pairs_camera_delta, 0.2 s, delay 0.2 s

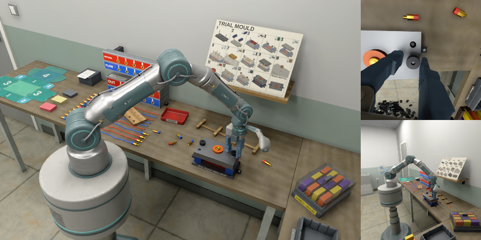R 270 162 1365, 5 83 55, 74 34 -58, 41. Camera 1059, 2 -80 -60

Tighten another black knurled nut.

position x=+6 y=-8 z=+12 rotation rx=+1.1 ry=-42.1 rz=-31.9
